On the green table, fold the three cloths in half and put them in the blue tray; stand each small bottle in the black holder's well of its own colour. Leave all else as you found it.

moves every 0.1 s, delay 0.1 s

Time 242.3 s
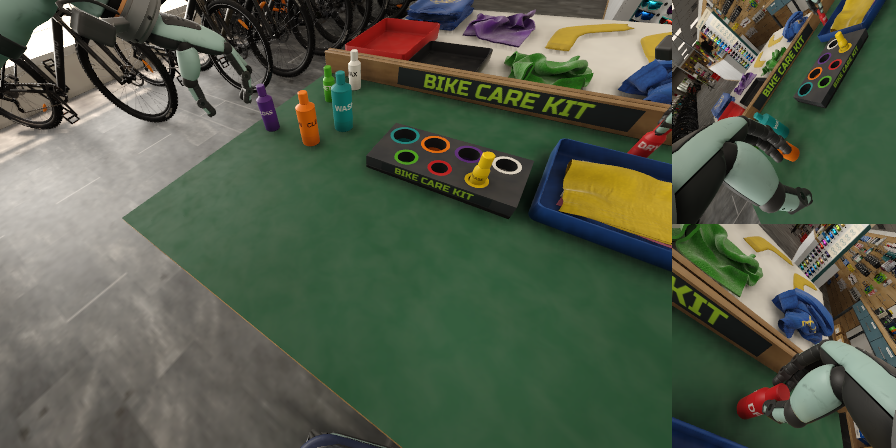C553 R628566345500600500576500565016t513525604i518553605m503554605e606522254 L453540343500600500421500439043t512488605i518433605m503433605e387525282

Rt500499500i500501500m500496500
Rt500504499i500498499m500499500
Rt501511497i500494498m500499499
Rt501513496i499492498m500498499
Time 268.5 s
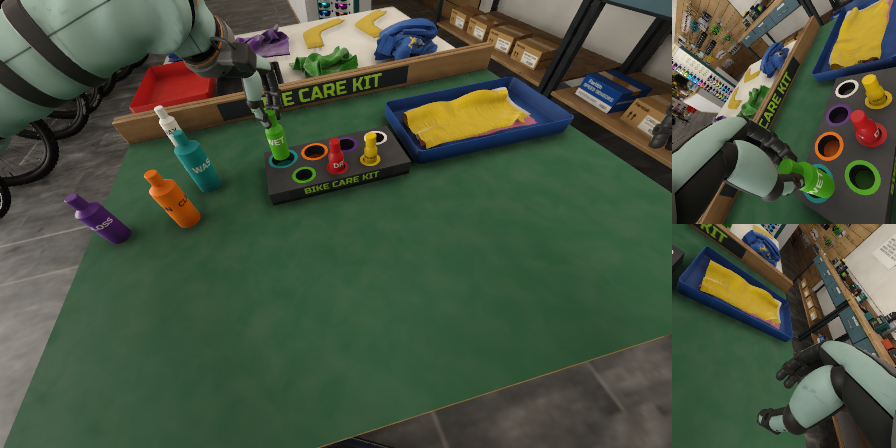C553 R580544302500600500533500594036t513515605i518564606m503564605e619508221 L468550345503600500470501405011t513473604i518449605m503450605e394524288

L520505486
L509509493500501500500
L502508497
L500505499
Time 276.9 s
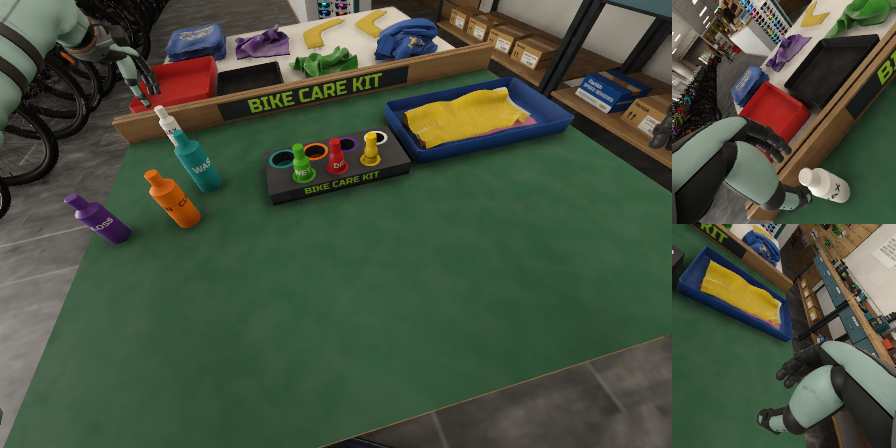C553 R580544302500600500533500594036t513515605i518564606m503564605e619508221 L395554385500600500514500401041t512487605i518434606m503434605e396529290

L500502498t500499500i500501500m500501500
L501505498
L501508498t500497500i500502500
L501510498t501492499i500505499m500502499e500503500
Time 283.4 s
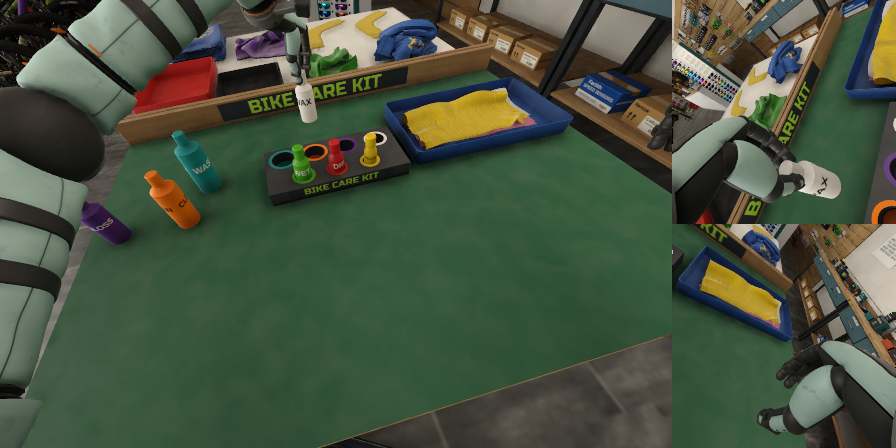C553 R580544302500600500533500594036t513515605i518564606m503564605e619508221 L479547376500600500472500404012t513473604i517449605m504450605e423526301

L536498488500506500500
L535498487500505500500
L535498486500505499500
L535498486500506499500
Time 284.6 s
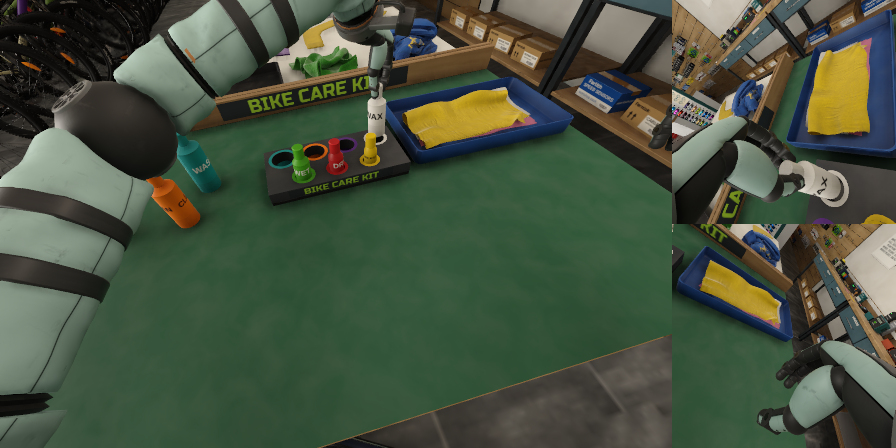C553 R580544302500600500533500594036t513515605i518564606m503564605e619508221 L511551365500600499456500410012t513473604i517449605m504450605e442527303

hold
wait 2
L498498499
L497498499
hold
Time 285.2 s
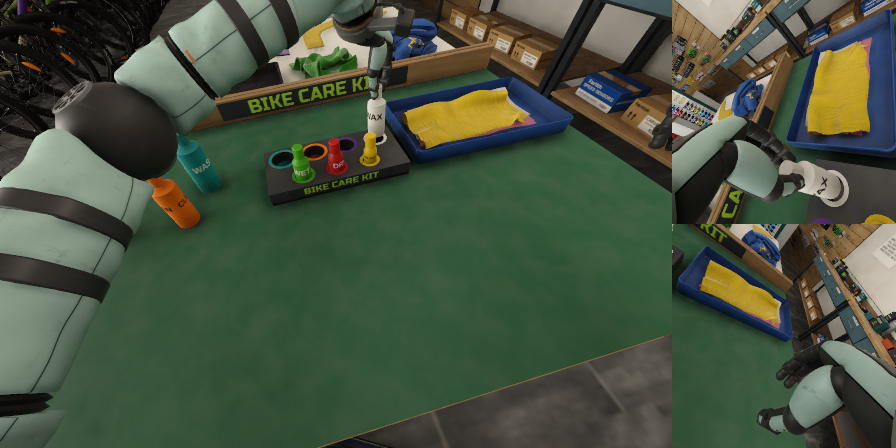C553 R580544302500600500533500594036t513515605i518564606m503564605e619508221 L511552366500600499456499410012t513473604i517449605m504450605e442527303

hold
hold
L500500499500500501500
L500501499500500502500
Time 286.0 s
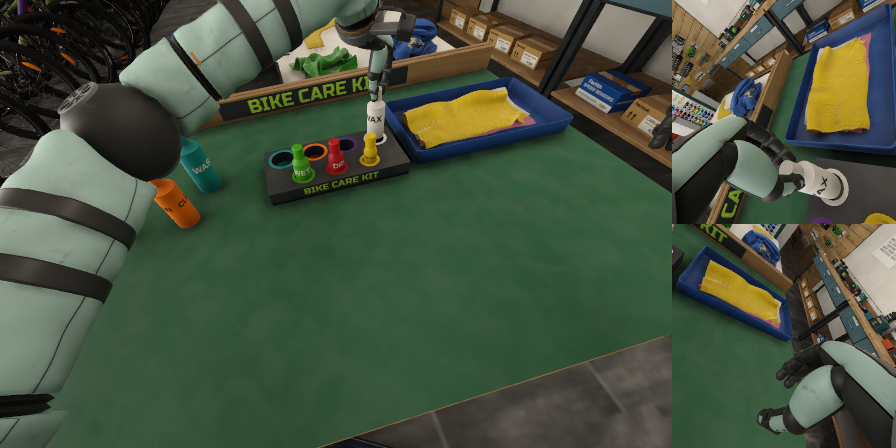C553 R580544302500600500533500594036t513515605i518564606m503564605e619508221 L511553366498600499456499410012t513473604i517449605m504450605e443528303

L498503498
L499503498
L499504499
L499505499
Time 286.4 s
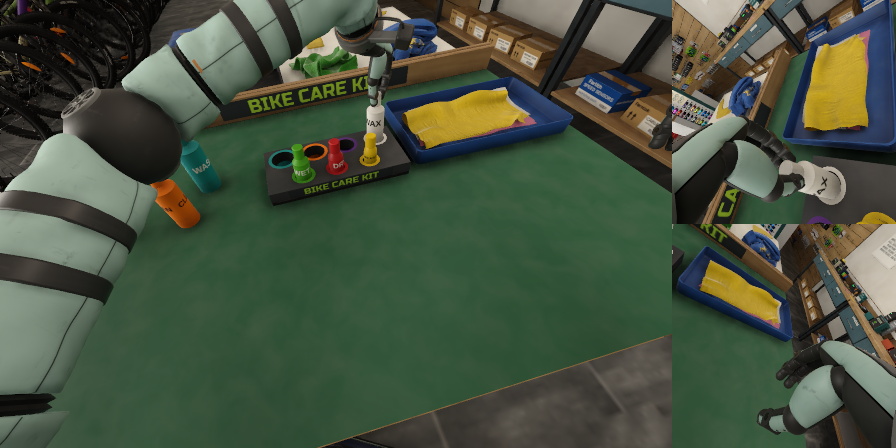C553 R580544302500600500533500594036t513515605i518564606m503564605e619508221 L511555366498600499456499410012t513473604i517449605m504450605e442529303

L499505498
L499505498
L499504499t500486495i500507498
L499503499
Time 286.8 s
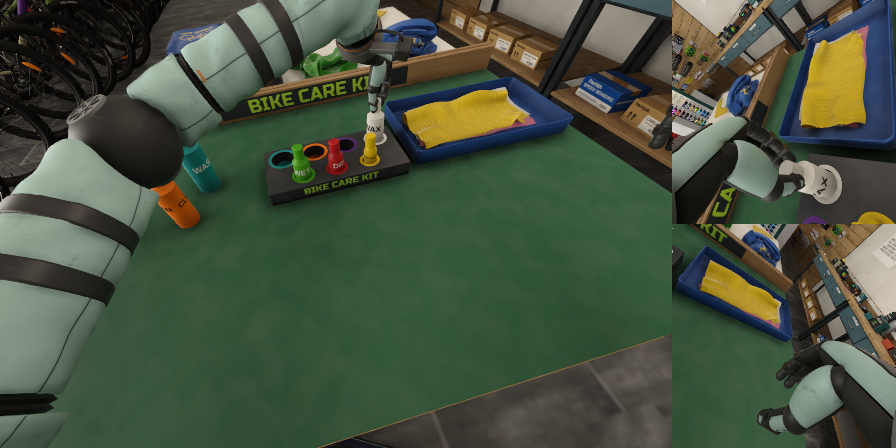C553 R580544302500600500533500594036t513515605i518564606m503564605e619508221 L511558366498600499456499410012t513473604i517449605m504450605e441530303

L499502499
hold
L499500498
hold
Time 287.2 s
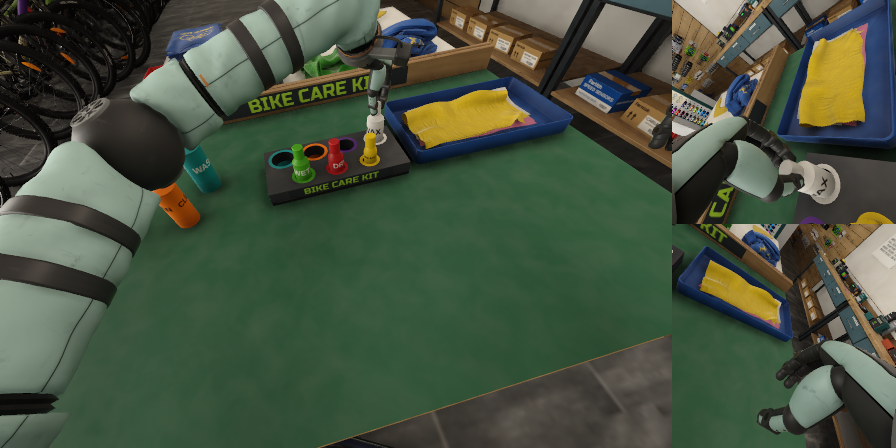C553 R580544302500600500533500594036t513515605i518564606m503564605e619508221 L511560366498600499456499410011t513473604i518448605m504450605e441531304

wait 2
Lt500493498i500504499m500503499
Lt501500500i500501500m500501500
Lt500501500i500499500m500499500
Lt500501500i500498500m500498500
Lt500501500i500497500m500497500
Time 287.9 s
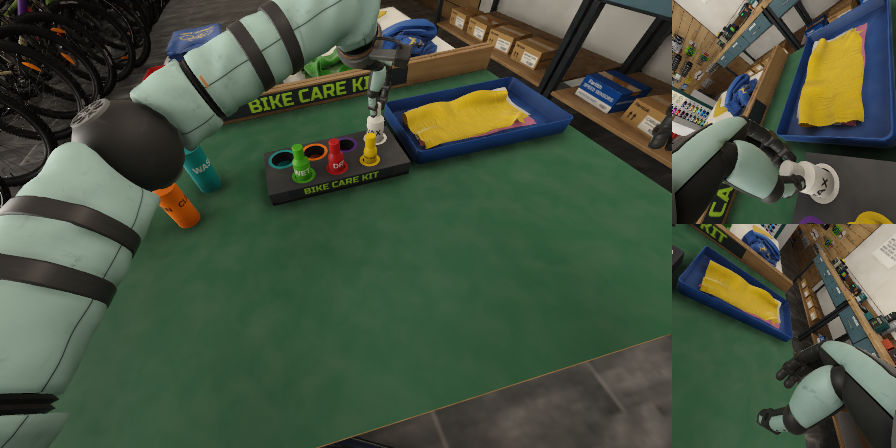C553 R580544302500600500533500594036t513515605i518564606m503564605e619508221 L511560366498600499456499410015t513475605i518448605m504449606e441531304

Lt500502500i500497500m500497500
Lt500508500i500492500m500490500
Lt500508500
hold
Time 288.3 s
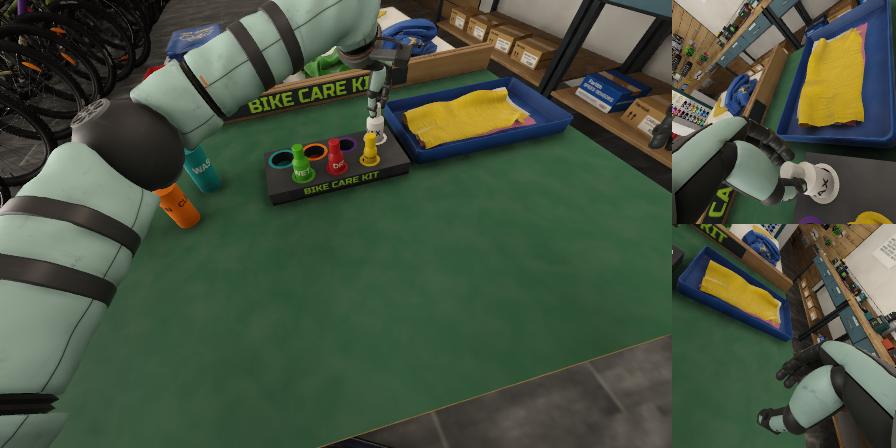C553 R580544302500600500533500594036t513515605i518564606m503564605e619508221 L511560366498600499456499410026t513480605i518442605m503442606e441531304

hold
Li500499500
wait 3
L499496499
L499493499t500501500i500499500
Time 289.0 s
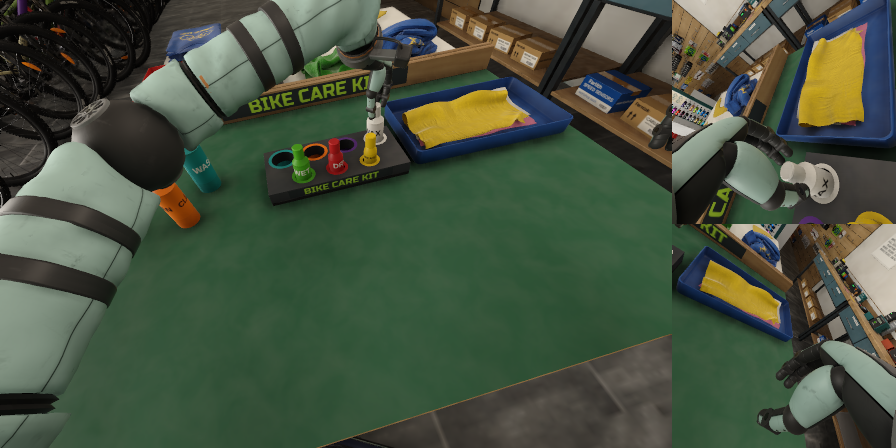C553 R580544302500600500533500594036t513515605i518564606m503564605e619508221 L511560366498600499456499410034t513484604i518438605m503437606e441531304

L499488498
L498483498t500502500i500498500m500498500
L494480497e501488499
L488479495t500502500i500498500
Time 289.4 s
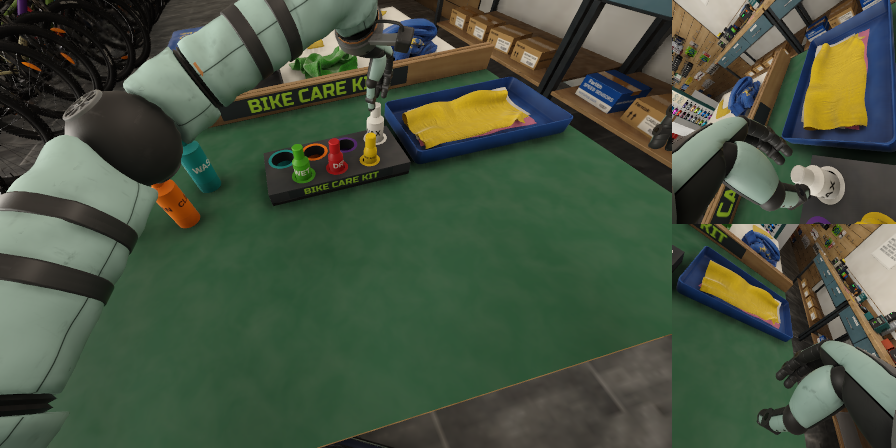C553 R580544302500600500533500594036t513515605i518564606m503564605e619508221 L511555366498600499456499410036t513485604i518436605m503436606e442529303

L475482489500499500500
L462487484t500502500i500498500m500498499
L456490483500499500500
L455490482t500502500m500498500
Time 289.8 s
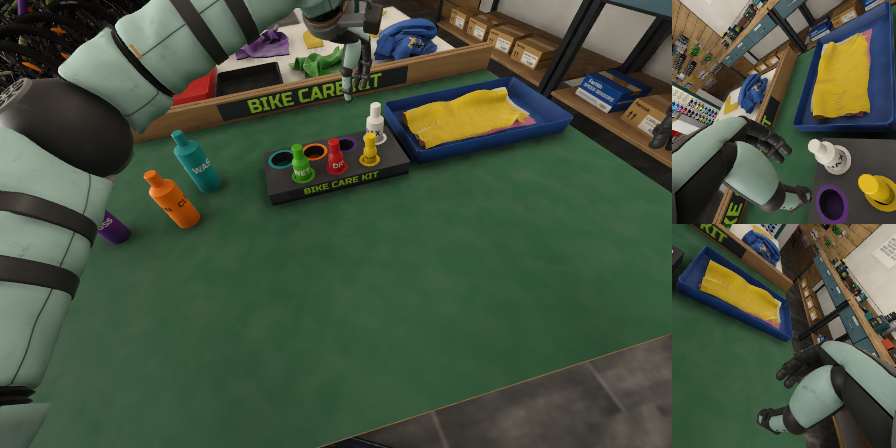C553 R580544302500600500533500594036t513515605i518564606m503564605e619508221 L499548361498600500457499410040t513487604i518435605m503435605e431525302

L456490482499499500500
L456491482499499500500
L456493481499499500500
L456494481499499500500
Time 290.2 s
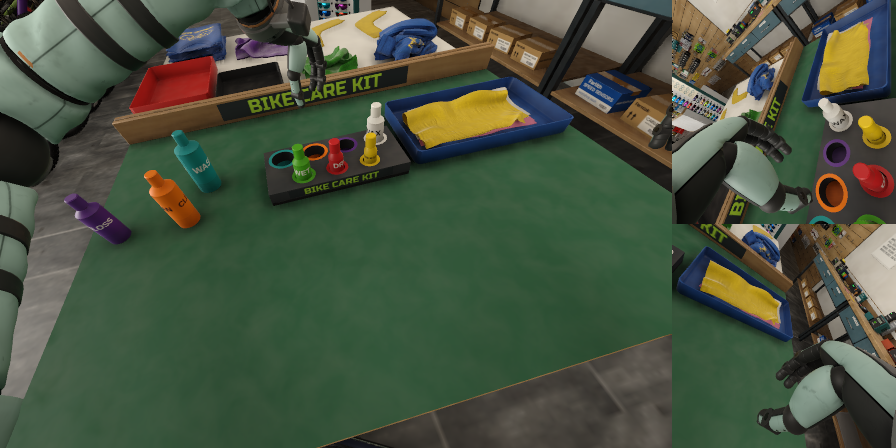C553 R580544302500600500533500594036t513515605i518564606m503564605e619508221 L480545353499600500458500409042t513488604i518434605m503433605e411524297

L456495481500499500500
L456496481500499500500
L456496480499499500500
L457496480499499500500
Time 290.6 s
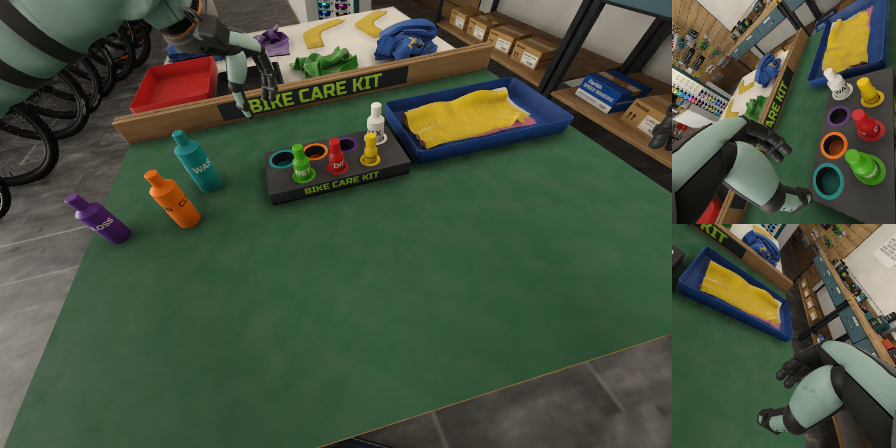C553 R580544302500600500533500594036t513515605i518564606m503564605e619508221 L461543346499600501459500409042t513488604i518434605m503433605e394523287

L457497481499499500500
L456497481499499500500
L456497480
L457497480500499500500
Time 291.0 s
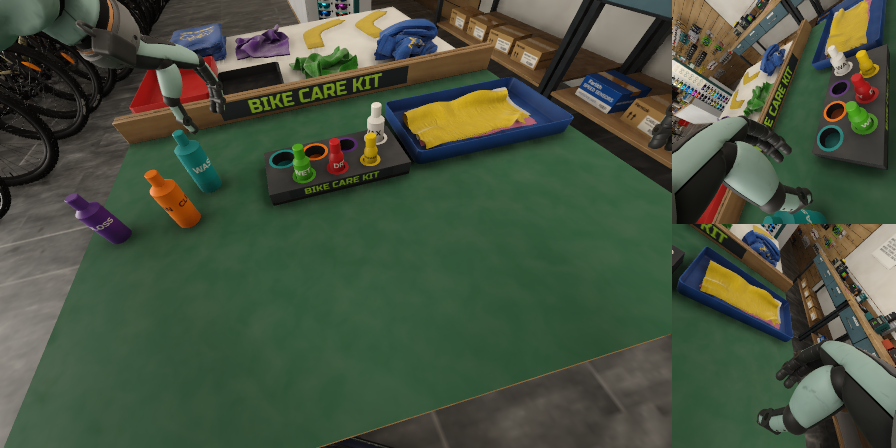C553 R580544302500600500533500594036t513515605i518564606m503564605e619508221 L442543337499600500461500408042t513488604i518434605m503433605e380521272

L457498481500498500500
L457500481
L458502481
L458503481499499500500
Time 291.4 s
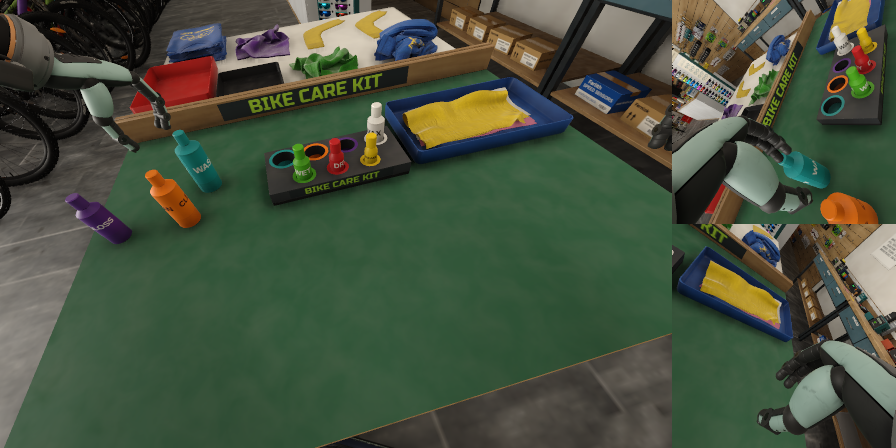C553 R580544302500600500533500594036t513515605i518564606m503564605e619508221 L424543329500600501462500407042t513488604i518434605m503433605e371515252

L458504481e496492463
L458504481500499500500e497496466
L459506482500499500500
L462508483
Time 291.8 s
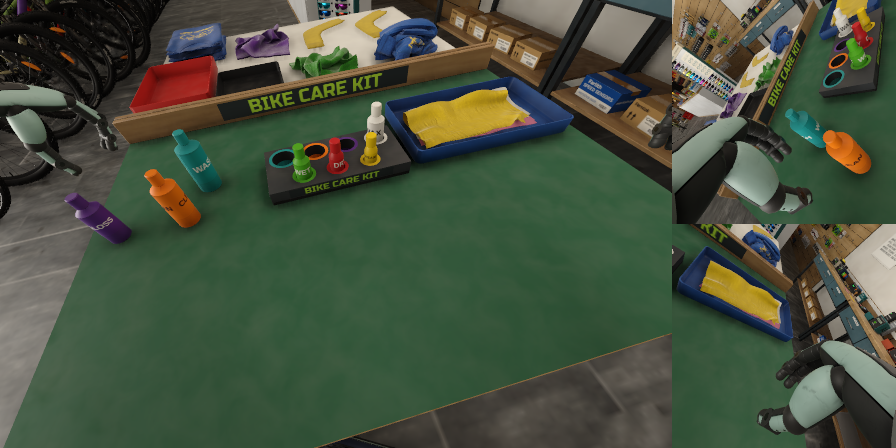C553 R580544303500600500533500594036t513515605i518564606m503564605e619508222 L405545322500600501463501407042t513488604i518434605m503433605e369511234

L470510486
L478511490500499501500
L486508494
L493505496
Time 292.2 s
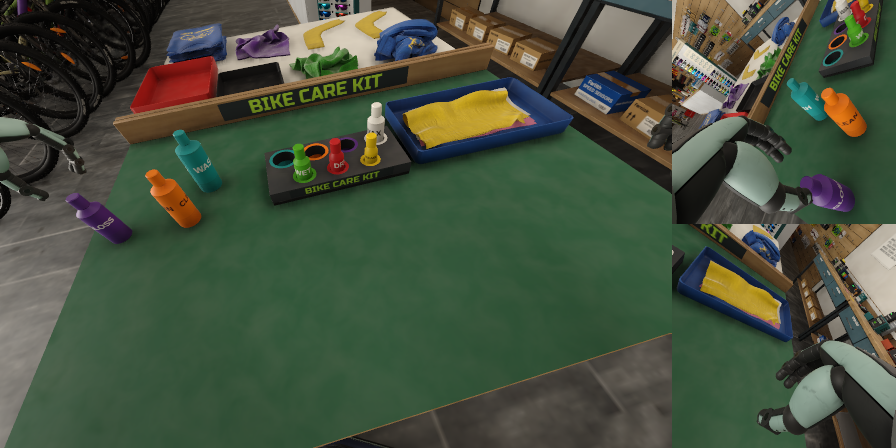C553 R580544303500600500533500594036t513515605i518564606m503564605e619508222 L393551317500600501464501407042t513488604i518434605m503433605e369510224

hold
L499499498
hold
hold
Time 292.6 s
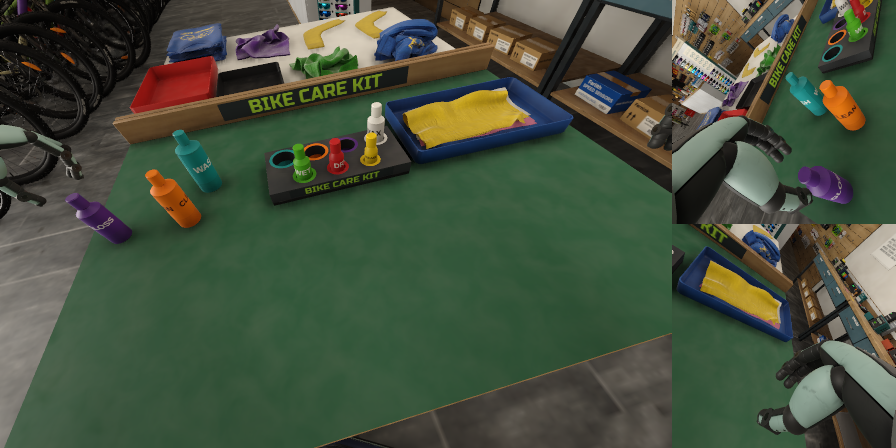C553 R580544303500600500533500594036t513515605i518564606m503564605e619508222 L392552316500600500464500407042t513488604i518434605m503433605e369510222

hold
hold
L502498499
hold
hold
L501499499
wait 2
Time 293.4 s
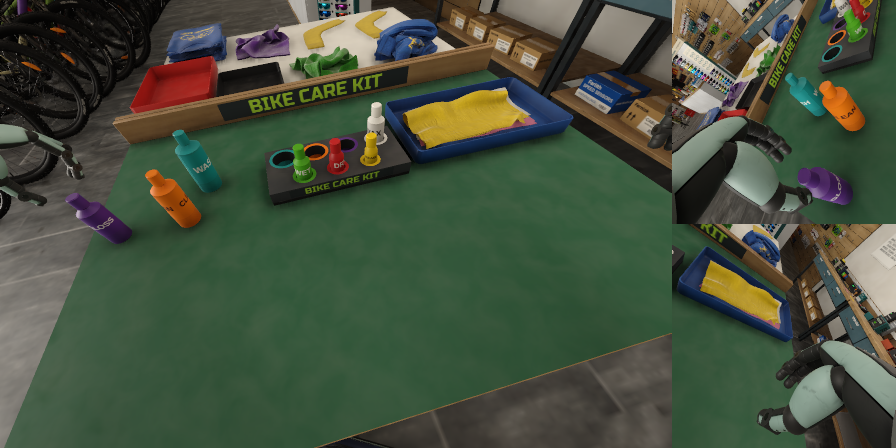C553 R580544303500600500533500594036t513515605i518564606m503564605e619508222 L392552316500600500464500407042t513488604i518434605m503433605e369510223

L500499499
L500501499t500499500
L501504499t500495500i500503500m500502500
L501506499499500499500t500497500i500502500
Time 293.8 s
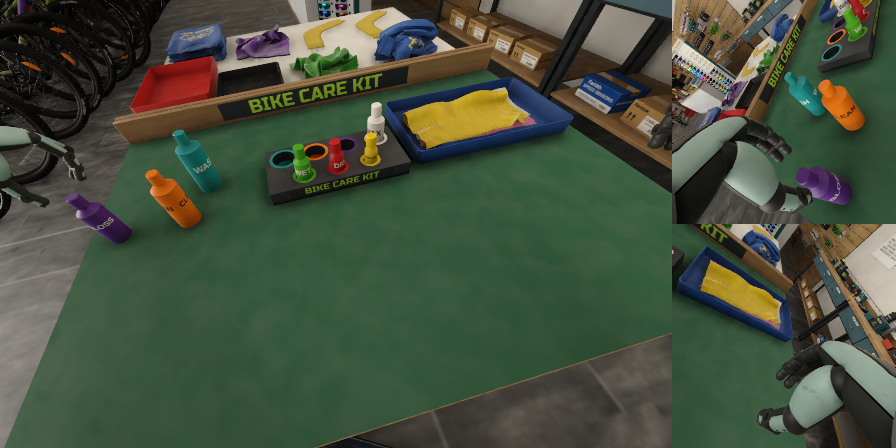C553 R580544303500600500533500594036t513515605i518564606m503564605e619508222 L392553316500600500464500407042t513488604i518434605m503433605e369510223

L501508499t500497500
L500510499t501492499i499505499m500503499
L500510499t500499500i500501500m500501500
L500508499t500495500i500503500m500502500
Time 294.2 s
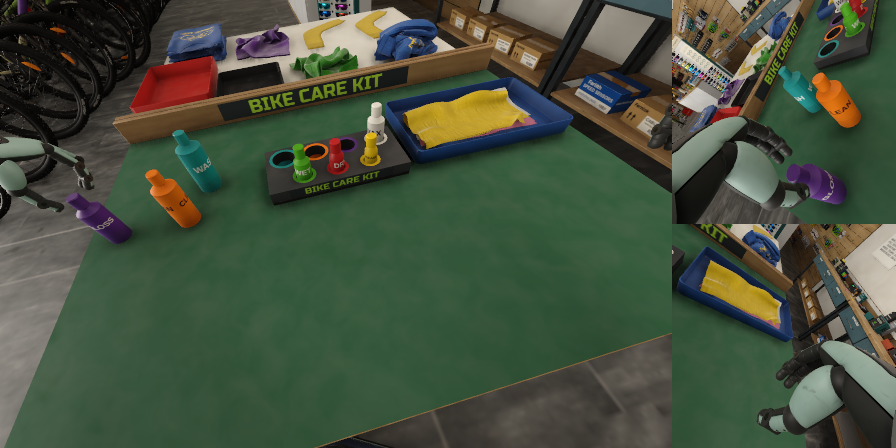C553 R580544303500600500533500594036t513515605i518564606m503564605e619508222 L392557316501600499464500407032t513481604i518438605m503436605e369510223

L500505499t499502500i500500501
L501502499t500497500i500502500
Lt500502500i500499500m500501500
Li500499500m500501500
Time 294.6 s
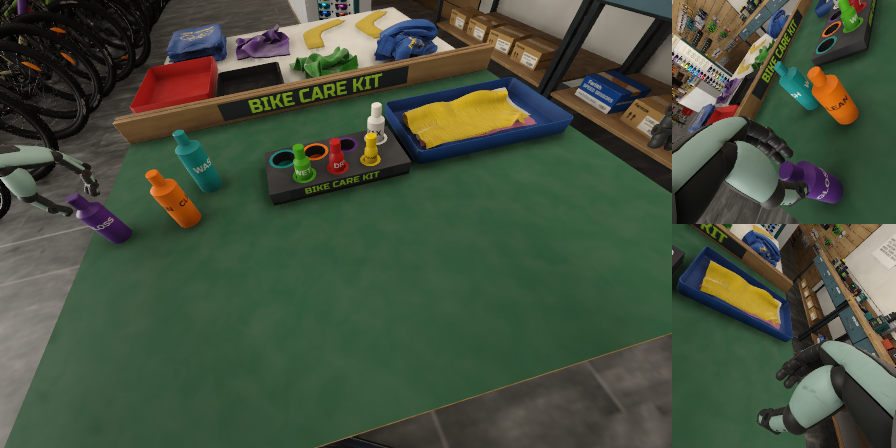C553 R580544303500600500533500594036t513515605i518564606m503564605e619508222 L392560316501600499464500407030t513481604i518439605m503437605e369511223

Lt500498500i500503500m500502500
Lt500496500i500505500m500505500
Li500505500
Lt500496500i500505500m500505500
Lt500496500i500505500m500505500
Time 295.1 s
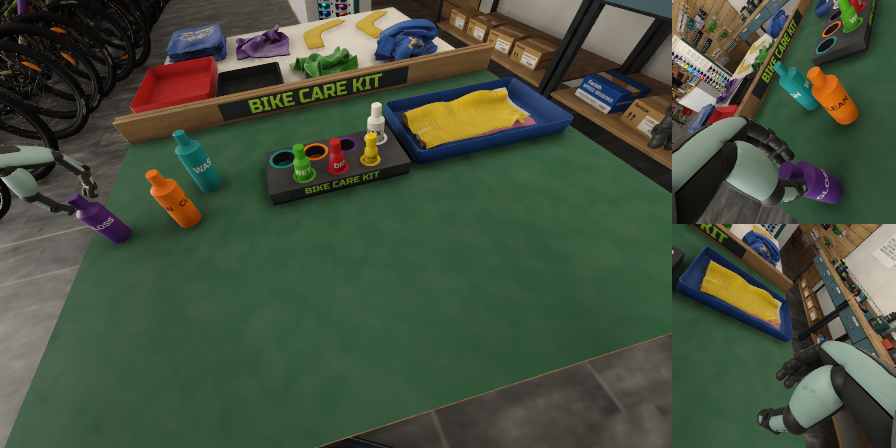C553 R580544303500600500533500594036t513515605i518564606m503564605e619508222 L392560316501600499464500407023t513478604i518443605m503442605e369511223

Li500505500m500505500
Lt500496500i500505500m500505500
Lt500496500i500505500m500505500
Lt500501500i500501500m500505500
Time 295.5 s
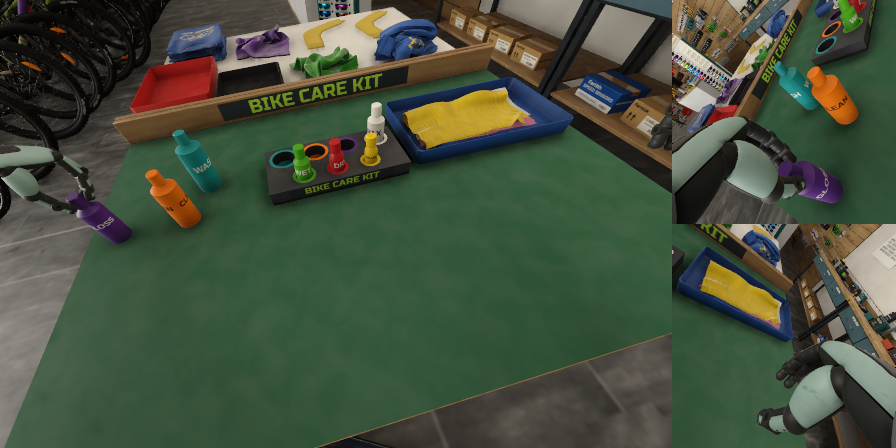C553 R580544303500600500533500594036t513515605i518564606m503564605e619508222 L392560316501600499464500407014t513475605i518449606m503448605e369511223

Lt500496499i500503499m500501499
Lt501489496i500506497m500502498
Lt501482494i499509496m500503498
Li499509496m500504498
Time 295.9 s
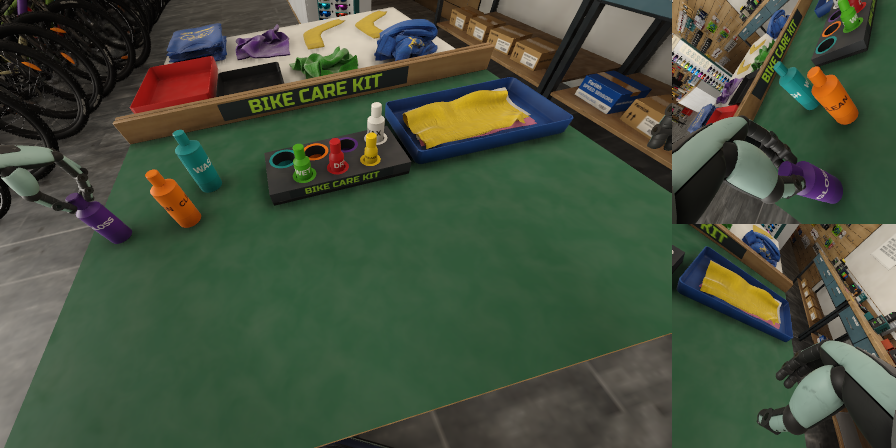C553 R580544303500600500533500594036t513515605i518564606m503564605e619508222 L392560316501600499464500407012t513474604i518450605m503449605e369511223

Lt501490497i499506498m500503499
hold
hold
L500495499i500507498
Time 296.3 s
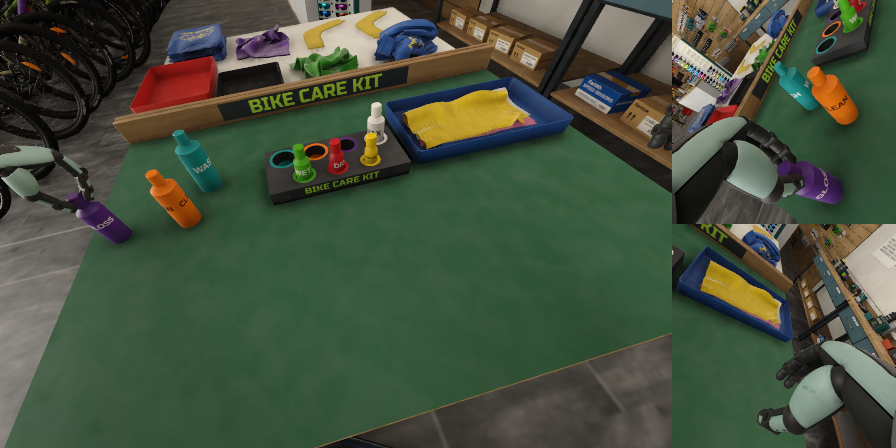C553 R580544303500600500533500594036t513515605i518564606m503564605e619508222 L392560316501600499464500407012t513473604i517450605m503449605e369511223

L500492499
L500486499
L500480499
L501475499
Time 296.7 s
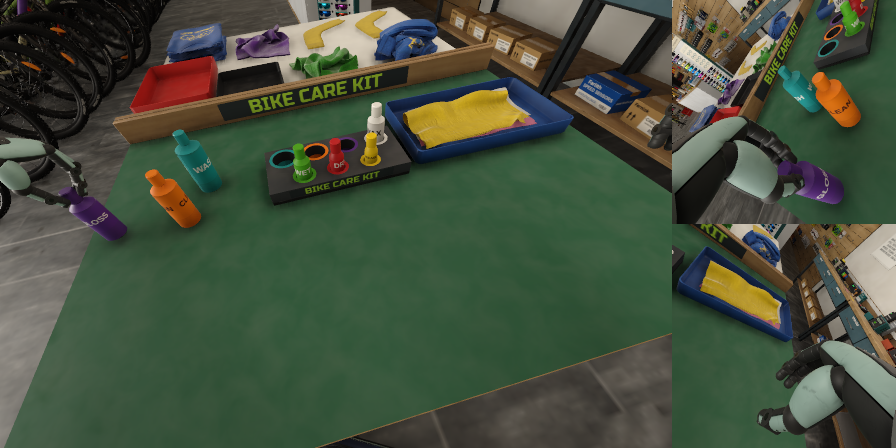C553 R580544303500600500533500594036t513515605i518564606m503564605e619508222 L392556316500600499464500407012t513473604i518450605m503449605e369510223

L502473503t501488496i499508497m501504498e498502509
L505478515t501487496i499509497m501505498
L509486528t501485495i499510496
L512493536
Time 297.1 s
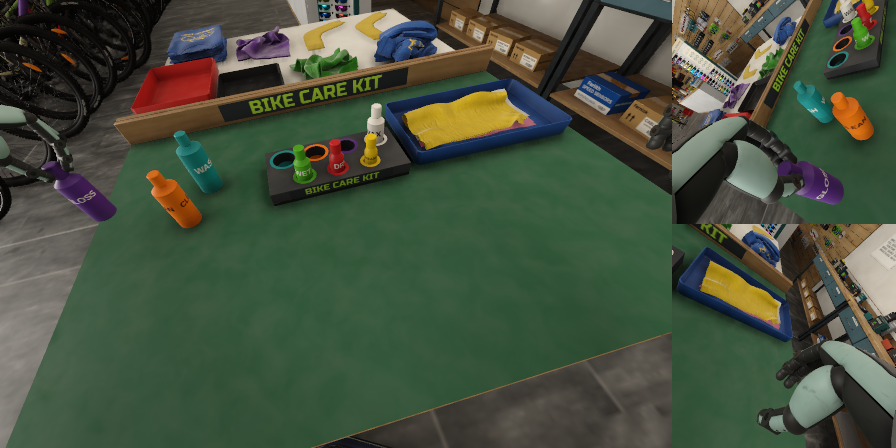C552 R580544303500600500533500594036t513515605i518564606m503564605e619508222 L394547322501600499464500407011t513473604i518450605m503449605e369511227

L513496539501501500500
L513497540i499509497
L513497539
L513498539
